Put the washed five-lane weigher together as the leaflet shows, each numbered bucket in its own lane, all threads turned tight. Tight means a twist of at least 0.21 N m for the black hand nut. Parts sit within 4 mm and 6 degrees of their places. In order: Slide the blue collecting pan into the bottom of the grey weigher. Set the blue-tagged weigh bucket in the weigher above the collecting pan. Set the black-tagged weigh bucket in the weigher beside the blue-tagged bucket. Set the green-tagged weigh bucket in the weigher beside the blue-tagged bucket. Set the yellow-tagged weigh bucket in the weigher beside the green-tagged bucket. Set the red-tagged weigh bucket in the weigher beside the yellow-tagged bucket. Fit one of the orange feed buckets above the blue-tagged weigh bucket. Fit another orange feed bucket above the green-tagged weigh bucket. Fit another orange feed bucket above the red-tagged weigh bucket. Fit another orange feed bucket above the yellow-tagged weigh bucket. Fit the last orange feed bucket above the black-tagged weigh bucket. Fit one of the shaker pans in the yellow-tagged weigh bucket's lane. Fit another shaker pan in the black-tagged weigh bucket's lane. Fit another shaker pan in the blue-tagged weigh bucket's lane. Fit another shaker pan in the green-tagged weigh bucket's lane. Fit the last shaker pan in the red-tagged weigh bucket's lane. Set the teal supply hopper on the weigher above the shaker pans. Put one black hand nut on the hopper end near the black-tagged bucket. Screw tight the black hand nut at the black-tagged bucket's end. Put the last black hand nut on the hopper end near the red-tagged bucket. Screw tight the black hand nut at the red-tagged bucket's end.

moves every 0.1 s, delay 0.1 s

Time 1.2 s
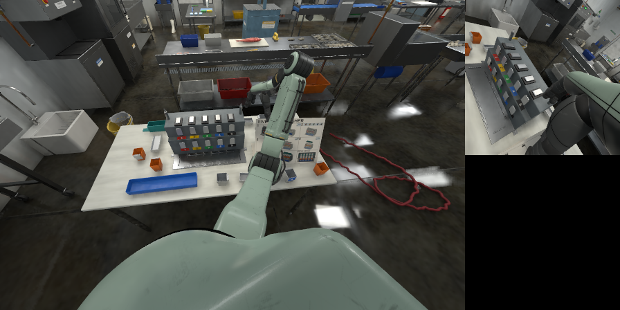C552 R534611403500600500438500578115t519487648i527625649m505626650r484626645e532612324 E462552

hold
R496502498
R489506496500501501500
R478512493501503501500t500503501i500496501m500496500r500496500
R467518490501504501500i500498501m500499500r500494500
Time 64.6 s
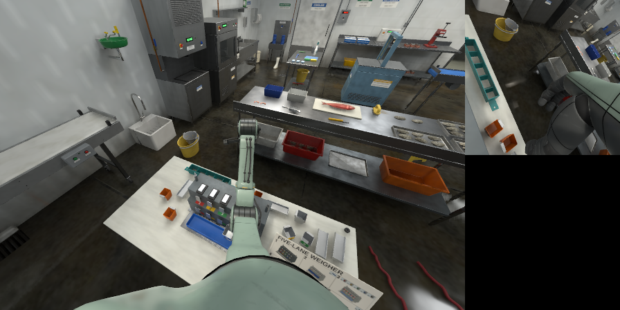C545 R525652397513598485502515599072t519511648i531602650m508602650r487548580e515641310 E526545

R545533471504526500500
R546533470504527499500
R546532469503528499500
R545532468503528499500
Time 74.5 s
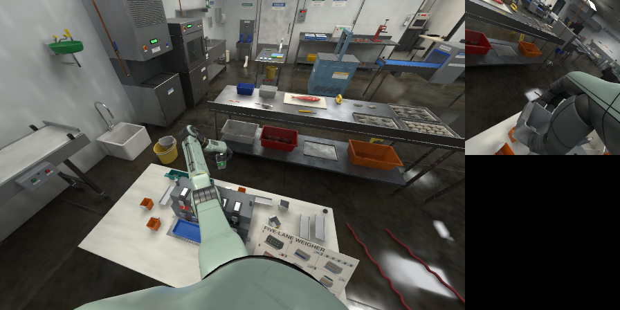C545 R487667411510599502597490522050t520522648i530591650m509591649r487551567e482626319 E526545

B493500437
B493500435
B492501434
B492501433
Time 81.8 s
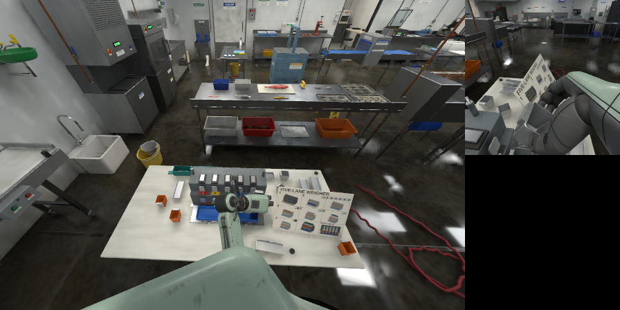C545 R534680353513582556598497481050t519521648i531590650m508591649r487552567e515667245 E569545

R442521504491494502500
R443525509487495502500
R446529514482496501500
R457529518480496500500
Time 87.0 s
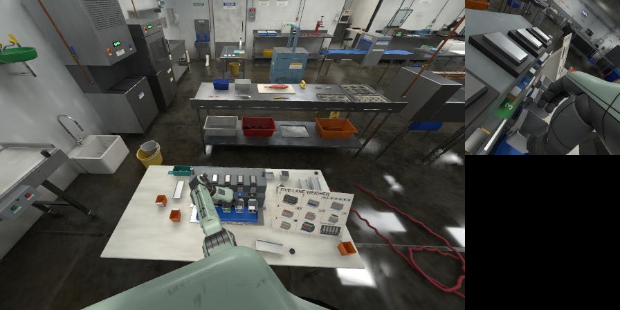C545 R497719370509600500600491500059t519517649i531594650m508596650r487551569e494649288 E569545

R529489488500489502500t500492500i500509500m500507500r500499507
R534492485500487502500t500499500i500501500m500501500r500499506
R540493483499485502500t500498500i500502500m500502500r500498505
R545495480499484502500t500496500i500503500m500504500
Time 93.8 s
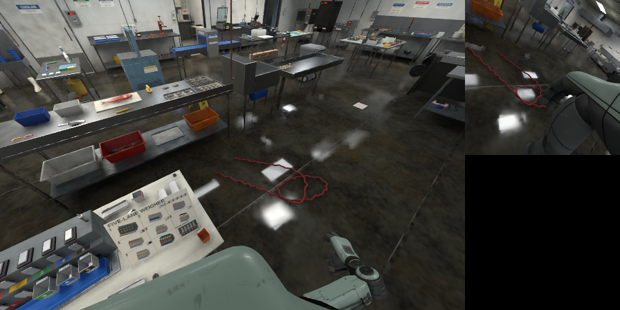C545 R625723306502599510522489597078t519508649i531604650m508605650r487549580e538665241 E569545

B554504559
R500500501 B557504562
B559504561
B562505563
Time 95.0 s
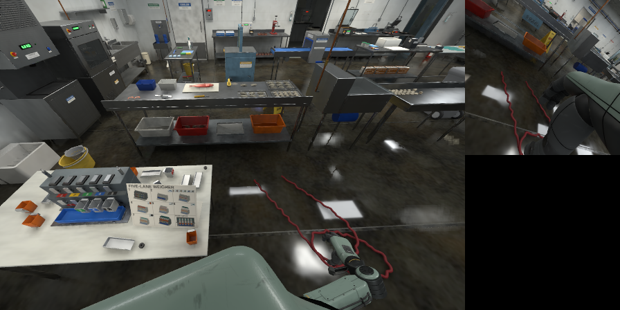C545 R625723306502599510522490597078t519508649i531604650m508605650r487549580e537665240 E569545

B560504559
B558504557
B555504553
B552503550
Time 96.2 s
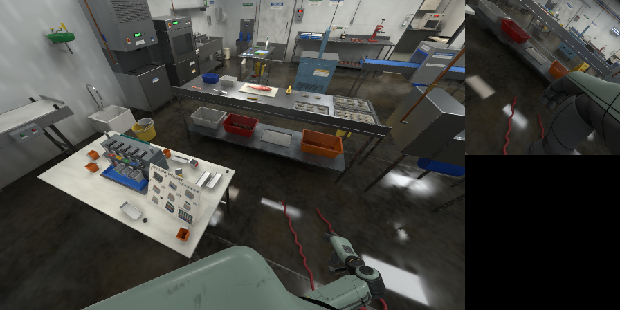C545 R624723306502599510522490597078t519508649i531604650m508605650r487549580e539665241 E569545

B510501509
B505501504
B502501503
B502501505
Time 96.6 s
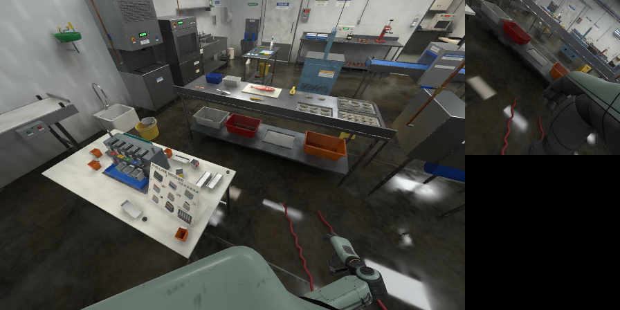C545 R625723306502599510522490597078t519508649i531604650m508605650r487549580e540665242 E569545

B504501510
B507501514
B509501516
B511501517
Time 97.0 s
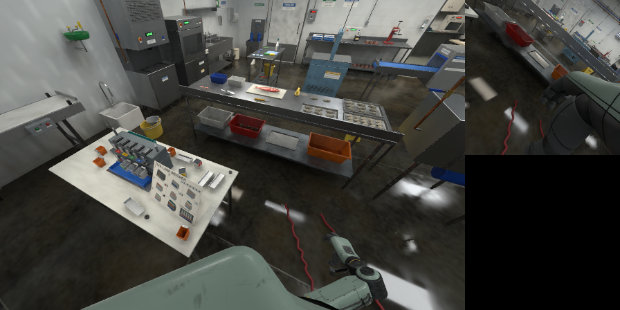C545 R625723306502599510522490597078t519508649i531604650m508605650r487549580e540665242 E569545

B513501520
B515501524
R500500501 B517501528
B519501531
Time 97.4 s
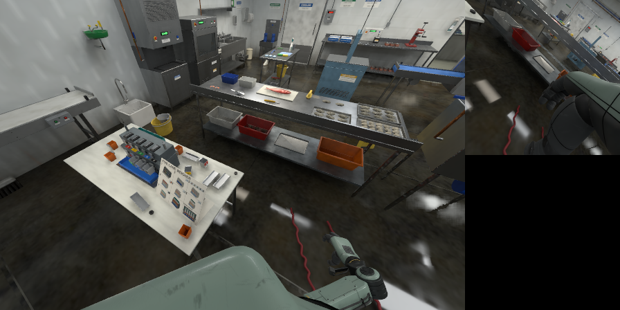C545 R625723306502599510522490597078t519508649i531604650m508605650r487549580e540665242 E569545

B521501533
B523501535
B525501538
B527501540
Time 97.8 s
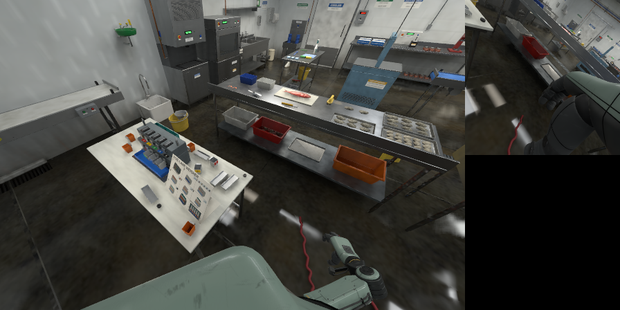C545 R625723306502599510522490597078t519508649i531604650m508605650r487549580e539665241 E569545

B528501543
R500501501 B529501546
B531501549
B533501552
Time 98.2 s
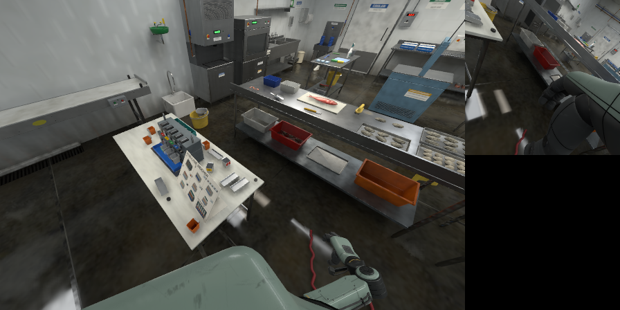C545 R625723306502599510522490597078t519508649i531604650m508605650r487549580e539665241 E569545

B534502555
B534502558
B535502559
B536502561
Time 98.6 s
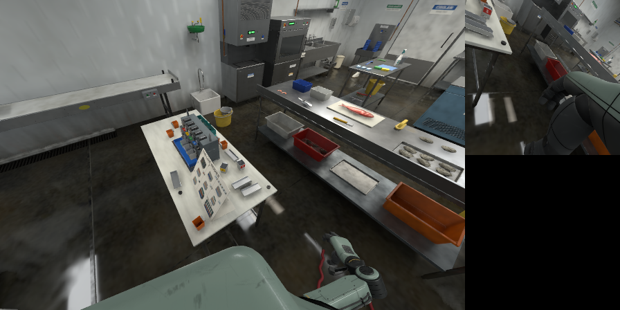C545 R625723306502599510522490597078t519508649i531604650m508605650r487549580e539665241 E569545

B538502563
B539502564
R500500501 B538502565
B539502568
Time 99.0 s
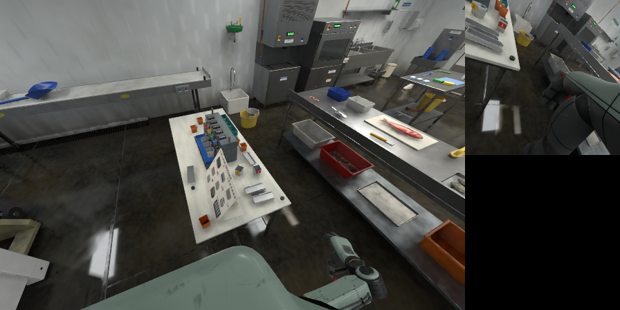C545 R625723306502599510522490597078t519508649i531604650m508605650r487549580e538665241 E569545

B539502568
B540502569
B540502570
B539502570
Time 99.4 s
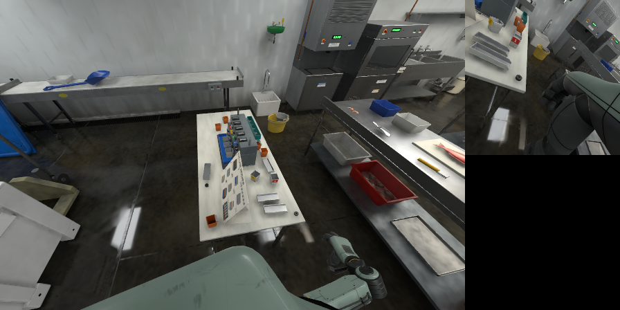C545 R625723306502599510522490597078t519508649i531604650m508605650r487549580e540665243 E569545

B539503570
B539503570
B539503568
B538502566
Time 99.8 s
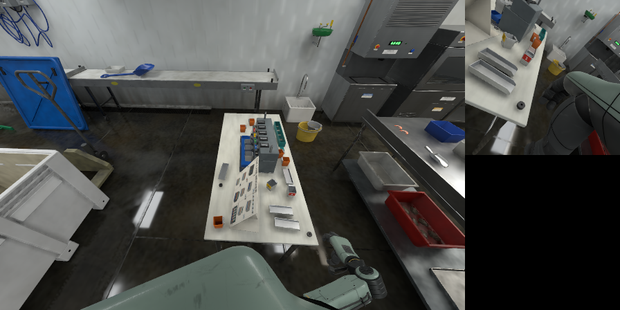C545 R625723306502599510522490597078t519508649i531604650m508605650r487549580e540665242 E569545

B537502564
B536502564
B536503564
B535502561
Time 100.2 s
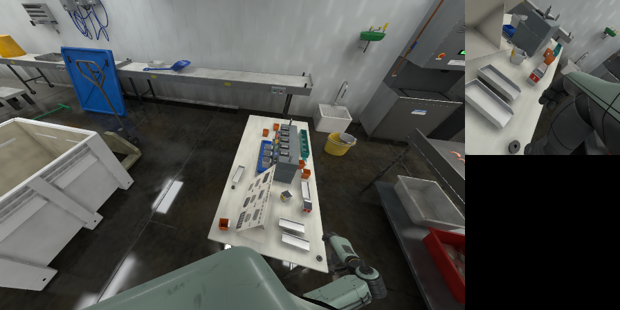C545 R624723306502599510522490597078t519508649i531604650m508605650r487549580e539665241 E569545

B533502557
B532502556
B531502554
B529502551
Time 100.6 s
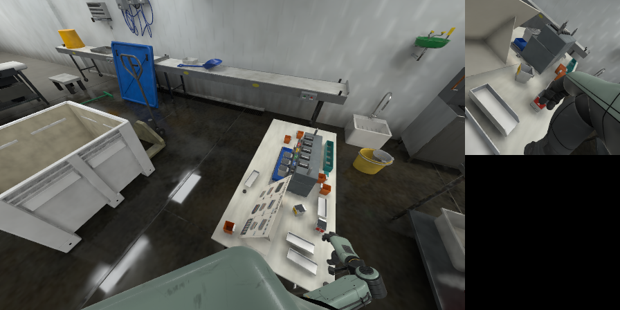C545 R624723306502599510522490597078t519508649i531604650m508605650r487549580e539665241 E569545

R500500500 B527502548
B526502543
B524502540
B522501536
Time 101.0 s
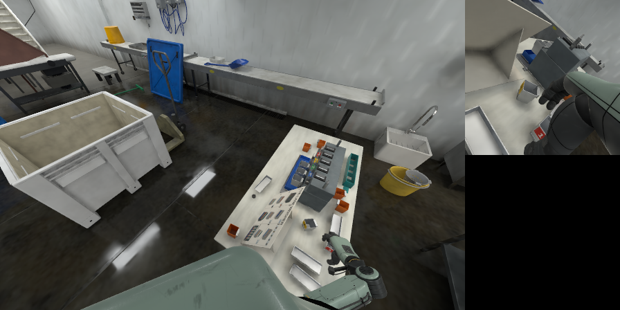C545 R625723306502599510522490597078t519508649i531604650m508605650r487549580e539665241 E569545

B521501533
R500499499 B519501531
B516501528
B514501524
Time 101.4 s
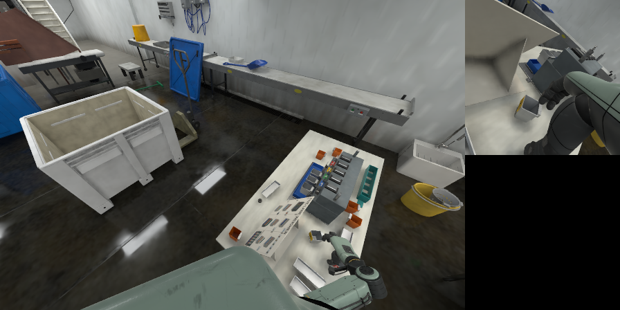C545 R625723306502599510522490597078t519508649i531604650m508605650r487549580e540665242 E569545

B512501522
B510501518
R500500499 B508501514
B506501511
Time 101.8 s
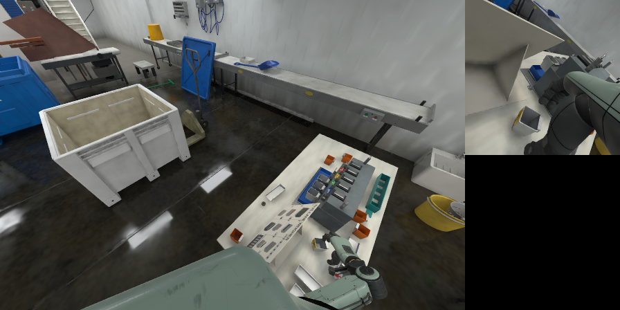C545 R625723306502599510522490597078t519508649i531604650m508605650r487549580e540665242 E569545

B504501507
hold
hold
hold
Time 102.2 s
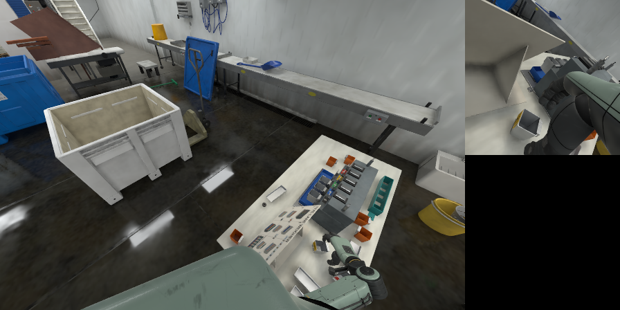C545 R625723306502599510522490597078t519508649i531604650m508605650r487549580e540665242 E569545

hold
hold
hold
hold
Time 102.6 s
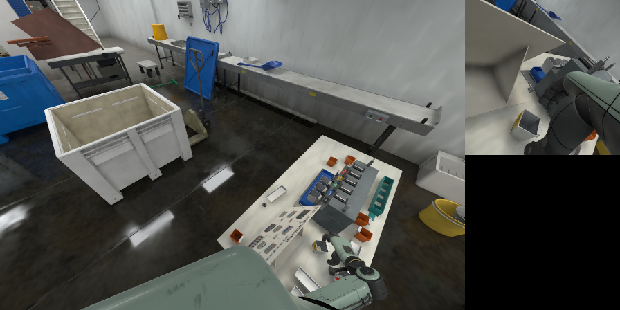C545 R625723306502599510522490597078t519508649i531604650m508605650r487549580e540665242 E569545

hold
B500500500 E492500
E470500
E437500
E405500
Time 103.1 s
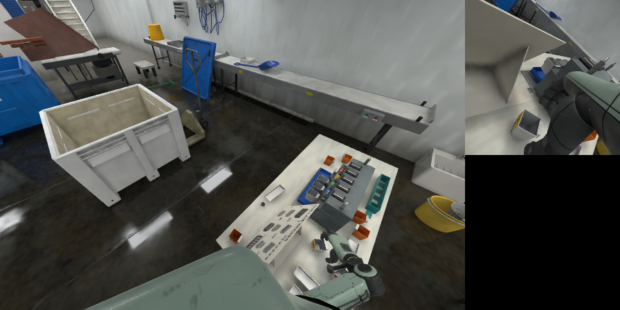C545 R622723310502599510518490598078t519508649i531604650m508605650r487549580e540665244 E567545

E382500
E374500
E381500
E404500
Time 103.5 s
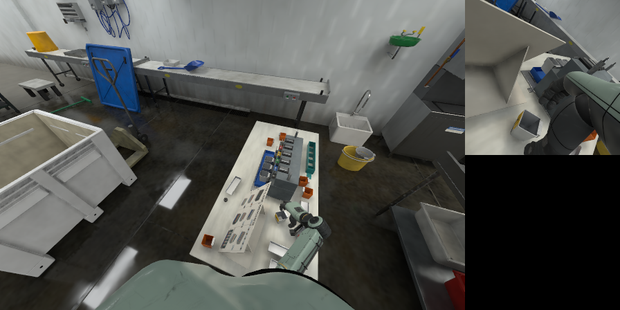C545 R574723354497599510473490596078t519508649i531604650m508605650r487549580e530665258 E541545

E438500
hold
hold
hold
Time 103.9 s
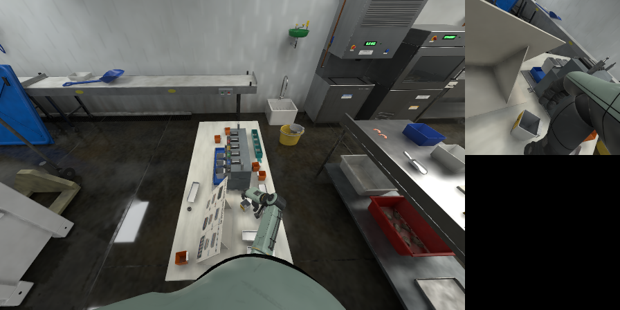C545 R530723370494599508443490581078t519508649i531604650m508605650r487549580e520665264 E522545

hold
hold
hold
R499492500500501500500
R496483501500503500500
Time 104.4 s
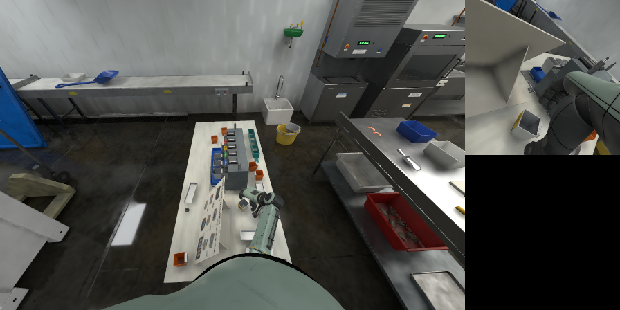C545 R528721370494599509442490581078t519508649i531604650m508605650r487549580e519665264 E521545

R490473503500506500500
R484465506500508500500
R475459510501512500500
R468457512501516500500
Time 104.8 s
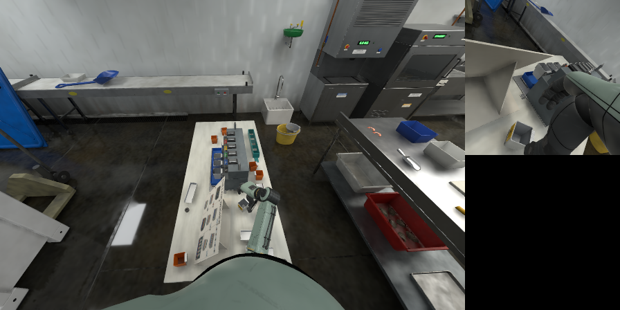C545 R522709372495599509451489586078t519508649i531604650m508605650r487549580e517665263 E521545

R464457514501518499500
R463459515501519499500
R462463515501520500500
R462465515501521501500
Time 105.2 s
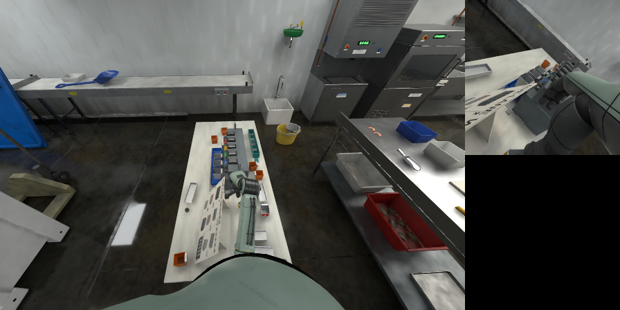C545 R507691378500599512477489597078t519508649i531604650m508605650r487549580e512666262 E521545

R461466515501522500500
R460467514500523500500
R458466513500525500500
R456466512499527500500
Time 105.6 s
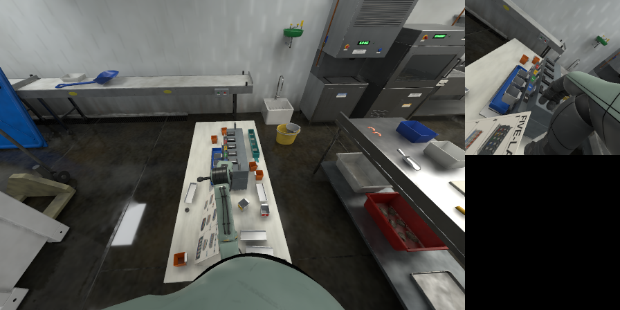C545 R489675384503599512512488599078t519508649i531604650m508605650r487549580e505664271 E521545

R454465511499528501500
R454465509499528501500
R458469506499527501500
R463473503499524500500
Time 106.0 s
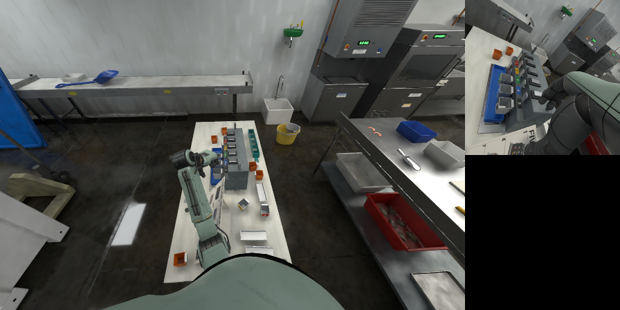C545 R470660388506599510552489585078t519508649i531604650m508605650r487549580e489655288 E521545

R472480501499518500500
R482486501500512501500
R492494500500506501500
R498498500499502500500
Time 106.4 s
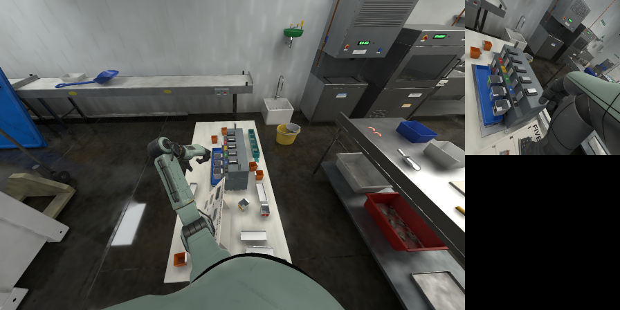C545 R459652389507599508571489569078t519508649i531604650m508605650r487549580e475644297 E521545

hold
hold
hold
hold
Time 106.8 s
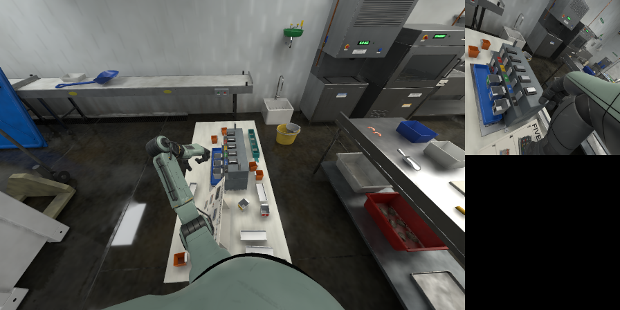C545 R459652389508599507572490569078t519508649i531604650m508605650r487549580e474643298 E521545

B499500498
B497500493
B495500484
B491500476
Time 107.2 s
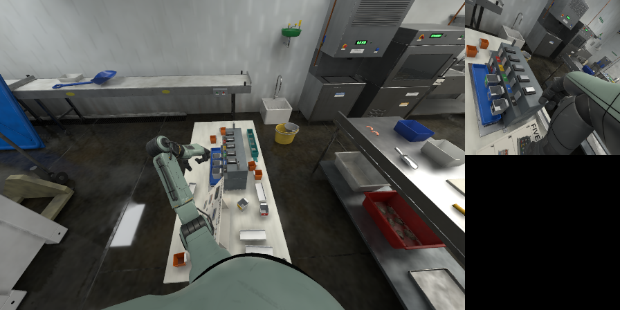C545 R459652389508599507572490569078t519508649i531604650m508605650r487549580e474643298 E521545

R502499499 B488500468
R502499499 B485500461
B483501454
B481501448
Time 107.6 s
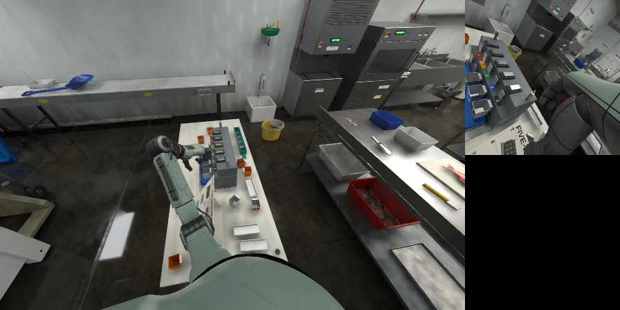C545 R459652389508599507572490569078t519508649i531604650m508605650r487549580e473643299 E521545

B479501445
R500500500 B478501441
B477501438
B476501435
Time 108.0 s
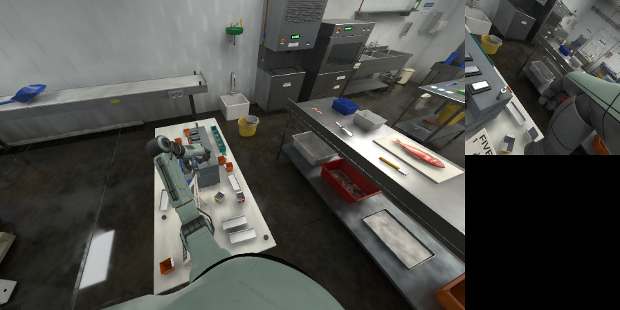C545 R459652389508599507572490569078t519508649i531604650m508605650r487549580e474643298 E521545

B476501435
B477501436
R500500500 B478501439
B479501442
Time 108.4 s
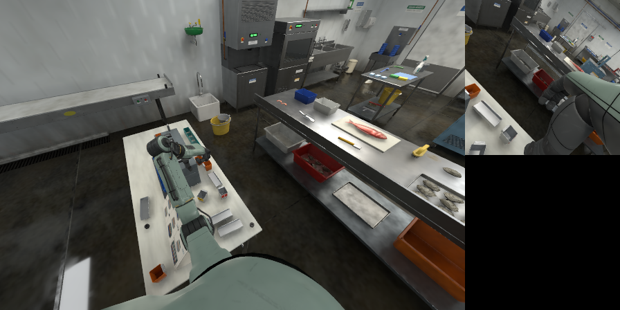C545 R459652389508599507572490569078t519508649i531604650m508605650r487549580e473643299 E521545

B481501446
B483501451
B485501458
B487501466
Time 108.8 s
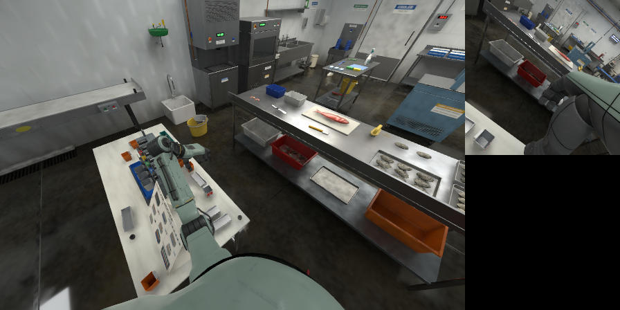C545 R459652389508599507572490569078t519508649i531604650m508605650r487549580e474643299 E521545

R499500500 B490501474
B494501482
R498500500 B497500491
B501500494
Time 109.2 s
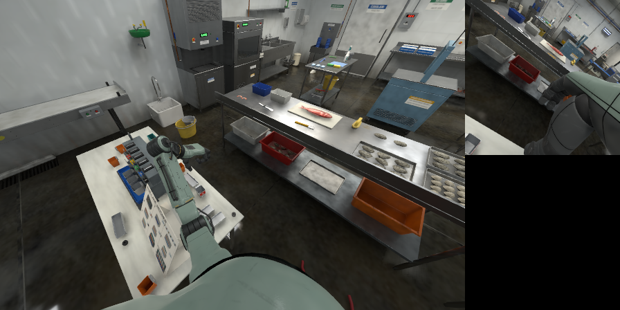C545 R459652389508599507572490569078t519508649i531604650m508605650r487549580e474643299 E521545

B506500490
B511500481
R503501502 B516500472
B521500464
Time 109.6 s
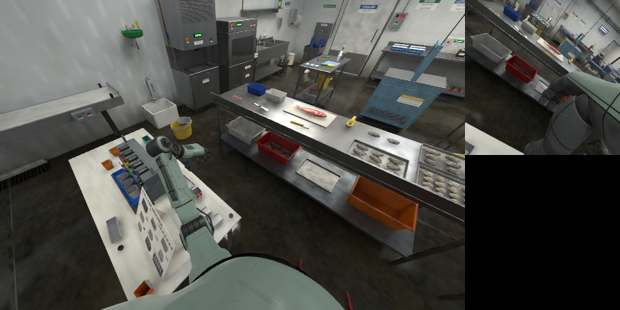C545 R459652389508599507572489569078t519508649i531604650m508605650r487549580e474643298 E521545

B525499456
B529499449
B532499444
B535498439
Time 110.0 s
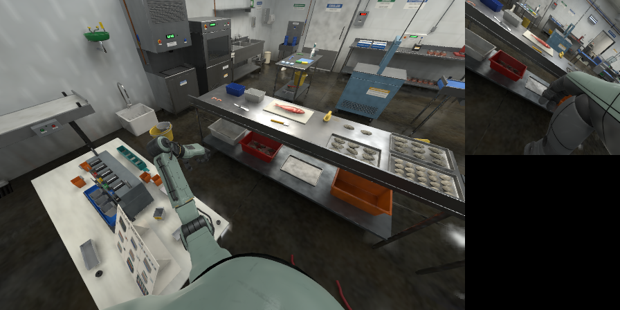C545 R459652389508599507572490569078t519508649i531604650m508605650r487549580e473643296 E521545

R502500501 B538498435
B540497434
B540497432
B540497433
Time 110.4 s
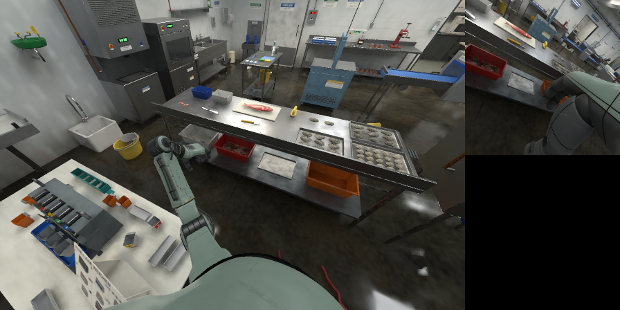C545 R459653389508599507572490569078t519508649i531604650m508605650r487549580e472643295 E521545

B539497435
B538497437
B536497442
R500499499 B533498447
